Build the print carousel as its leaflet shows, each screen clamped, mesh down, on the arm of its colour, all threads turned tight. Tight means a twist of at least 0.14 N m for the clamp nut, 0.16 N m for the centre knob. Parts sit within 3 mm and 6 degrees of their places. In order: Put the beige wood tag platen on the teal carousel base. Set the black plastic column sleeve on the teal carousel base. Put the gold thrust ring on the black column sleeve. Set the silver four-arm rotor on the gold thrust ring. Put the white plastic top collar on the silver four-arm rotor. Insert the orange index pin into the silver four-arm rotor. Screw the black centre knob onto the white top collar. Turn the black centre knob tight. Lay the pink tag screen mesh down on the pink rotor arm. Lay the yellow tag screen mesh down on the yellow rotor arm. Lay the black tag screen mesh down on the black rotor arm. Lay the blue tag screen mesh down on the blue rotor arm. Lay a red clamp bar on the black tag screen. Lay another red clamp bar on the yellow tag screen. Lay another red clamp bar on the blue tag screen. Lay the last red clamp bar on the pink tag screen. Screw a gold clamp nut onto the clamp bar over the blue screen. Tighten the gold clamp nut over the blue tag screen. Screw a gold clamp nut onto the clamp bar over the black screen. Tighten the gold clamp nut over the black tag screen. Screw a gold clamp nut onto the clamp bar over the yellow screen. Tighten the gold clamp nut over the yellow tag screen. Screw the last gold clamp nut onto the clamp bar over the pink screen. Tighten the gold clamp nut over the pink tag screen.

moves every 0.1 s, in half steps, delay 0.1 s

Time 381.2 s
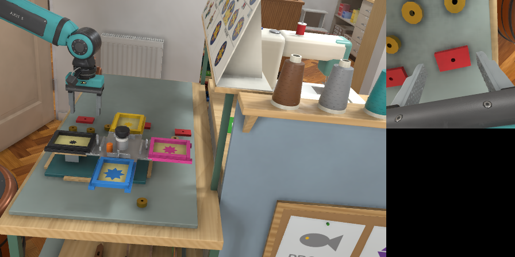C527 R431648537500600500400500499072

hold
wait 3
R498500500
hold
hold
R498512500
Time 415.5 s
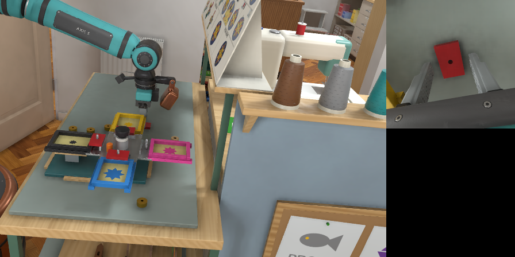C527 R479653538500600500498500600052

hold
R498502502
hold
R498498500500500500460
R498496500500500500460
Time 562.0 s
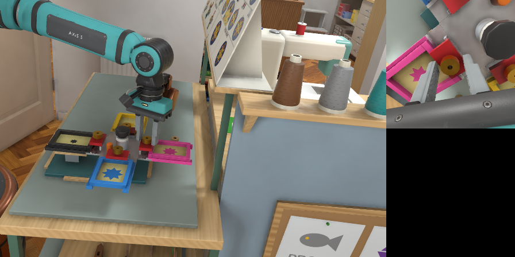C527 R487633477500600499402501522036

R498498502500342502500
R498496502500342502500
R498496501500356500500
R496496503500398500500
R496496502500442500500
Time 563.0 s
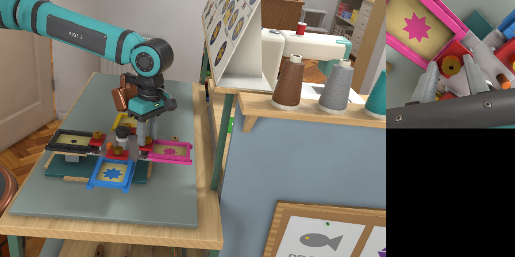C527 R487633477500600500442500419036

hold
hold
hold
R498496501500514500500
R498496501500556500500
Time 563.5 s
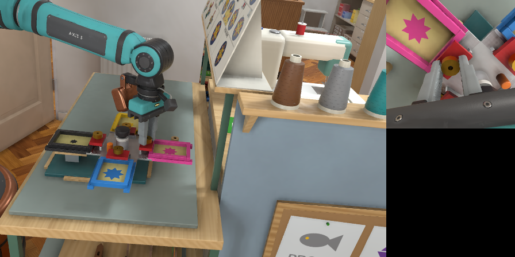C527 R487633477500600500441500419025

R497496502500602500500
R497496503499636498500
R497496503499652499500
R498496503500658500500
R497496503500660500500
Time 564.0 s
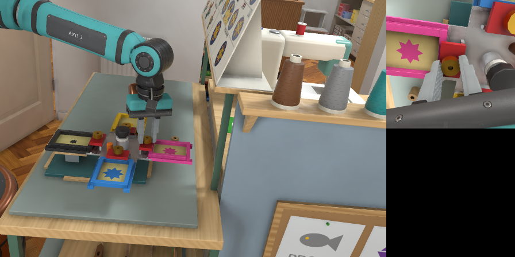C527 R487633477500600499401500485025

R498496502500660500500
R496496502500660500500
R497496503500660500500
R496496502500662500500
R497496503500662500500
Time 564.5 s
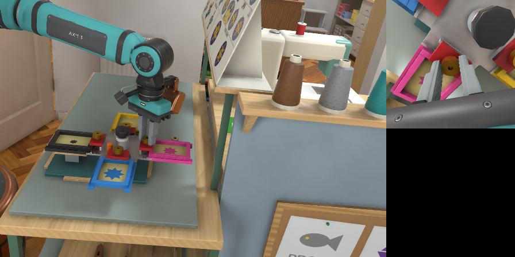C527 R487633477500600500437500578025

R497496503500662500500
R496496503500660500500
R497496503500660500500
R496496504500660500500
R496496503500660500500
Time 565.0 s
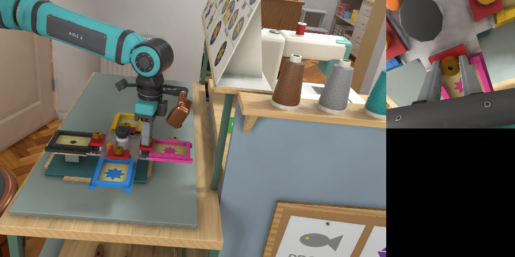C527 R487633477500600500536500593025

R497496503500660500500
R497496502500662500500
R497496503499662501500
R496496502499652502500
R497496503499624502500
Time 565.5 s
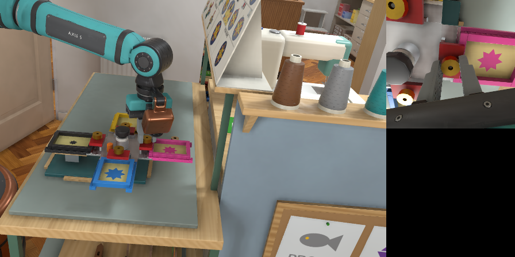C527 R487633477501600500599499516025

R498496502500596500500
R498496502500574500500
R496496503500564500500
R496496501500558500500
R496496501500558500500
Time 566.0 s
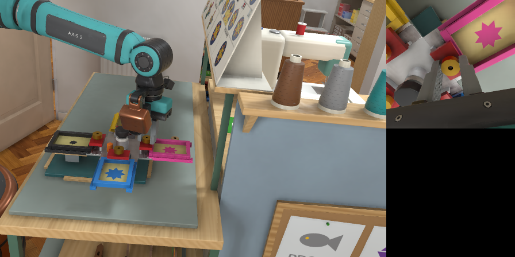C527 R487633477501600500593499463025

R498496501500558500500
R498498501501554502500
R497498502501544502500
R497498502500532500500
R497496502500524500500
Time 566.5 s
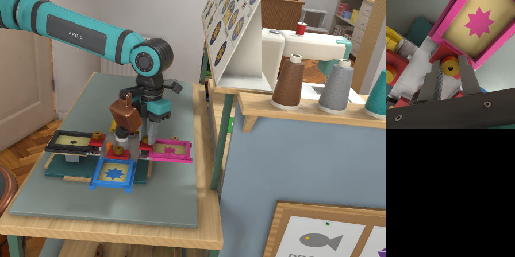C527 R487633477500600500576500435023

R497496503500522500500
R497496503500520500500
R497496503500520500500
R497496503500520500500
R497496503500520500500
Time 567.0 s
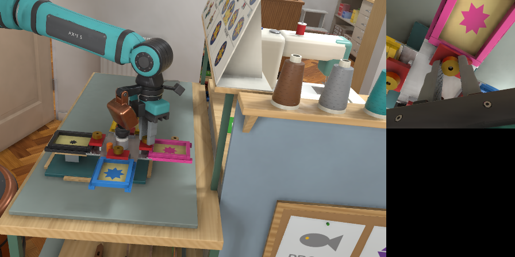C527 R487633477500600500567499426023

R497496503500520500500
R497496503500520500500
R497496503500520500500
R499496502500498500500
hold
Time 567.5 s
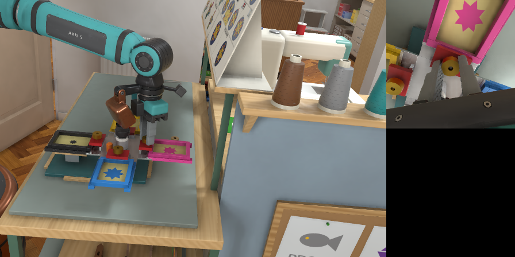C527 R487633477500600499558499419023

hold
R497496500
hold
hold
R497496498
R498496496498500499500
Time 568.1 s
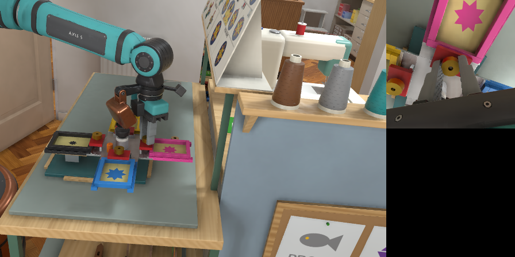C527 R487633478500600500561500421023

R498496496497502500500
R498496496
R498496496
R497496498498500499500
hold
hold
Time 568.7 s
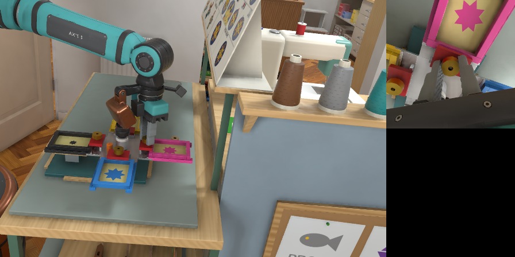C527 R487633477500600500560500420023

hold
hold
R498496496
R498496496498500499500
hold
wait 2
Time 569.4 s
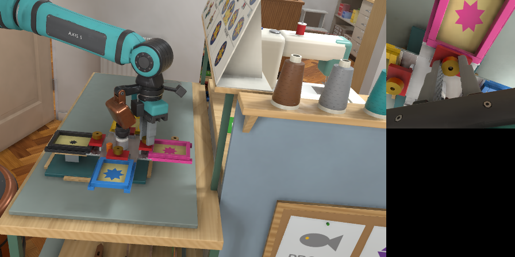C527 R487633477500600500559500419023

R499496502500500500500
hold
hold
hold
R497496500500500500512
hold
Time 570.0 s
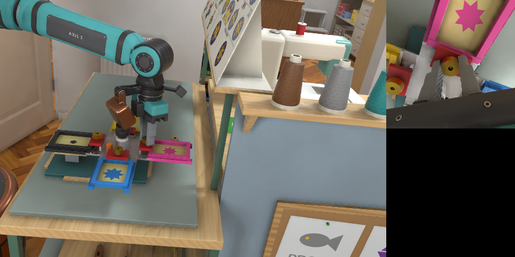C527 R487633477500600500559500419033

hold
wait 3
R497470500498498499500
R496440502498496499500
R484402515498482499500
R469380535498464499500
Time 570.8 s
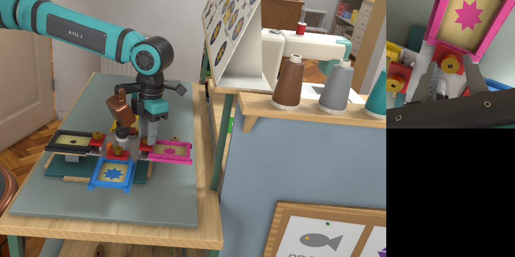C527 R487629477500600499560499420035

R448380566500432500500
R424390593500406500540
R410402614500386500540
R403408619500378500540
R404414618500378500540
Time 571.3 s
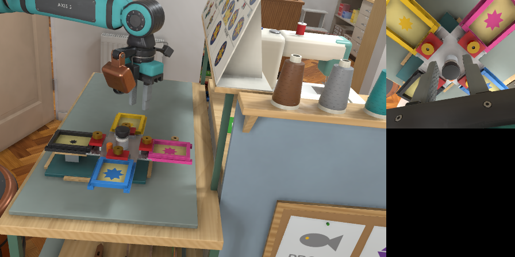C527 R476609490501600499591499458035

R411420611501384502540
R426434592500404502540
R442450570500428502540
R464470543500456500540
R479484522500478500531
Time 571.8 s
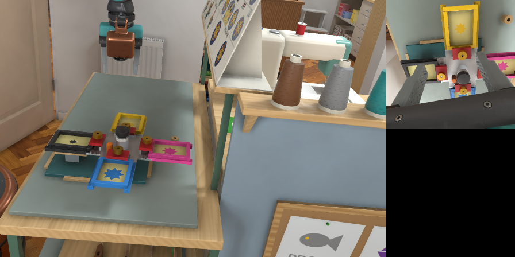C527 R462596509501600499597500523088

hold
hold
hold
hold
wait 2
R503516503500504500500
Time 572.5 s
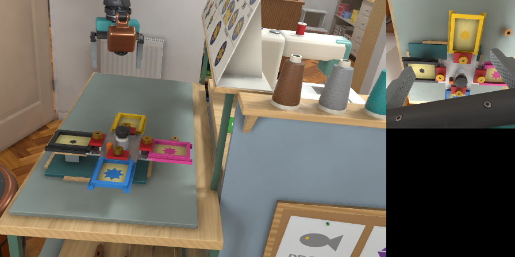C527 R460595510501600499596500529109

R510540503500510500500
R518578503500516500500
R526608505500522500500
R530630506500526500500
R534638506500528500500
